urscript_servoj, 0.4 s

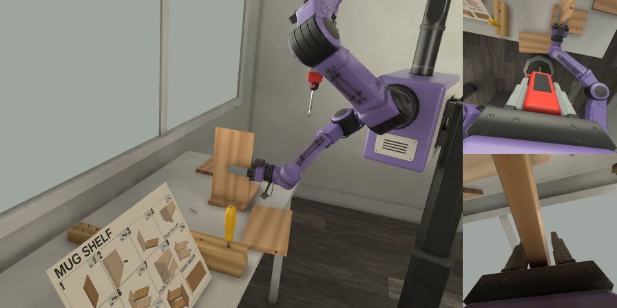R joints 59 -4 67 61 -58 76 -77, 595 134 918, 96 29 -1, -29 96 1, 44. L joints 140 49 89 116 86 135 38, 318 151 1332, 1 -1 -100, 27 -96 1, 46. Torso joints 844. Base. Camera -152 1261 1458, 53 -78 -34, -81 -58 7
servoj([1.0239, -0.0757, 1.1718, 1.0644, -1.0125, 1.3306, -1.3370]) # right
rq_move(135) # right
servoj([2.4463, 0.8593, 1.5467, 2.0172, 1.4935, 2.3629, 0.6668]) # left
rq_move(130) # left
set_torso([0.844])
set_base([0.000, 0.000, 0.0000])

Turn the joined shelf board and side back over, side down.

servoj([1.0597, 0.1236, 1.1370, 1.5471, -1.0736, 1.6364, -1.6113]) # right
servoj([2.4494, 0.8572, 1.5466, 2.0133, 1.4933, 2.3668, 0.6636]) # left
rq_move(157) # left
set_base([0.000, 0.000, 0.0004])
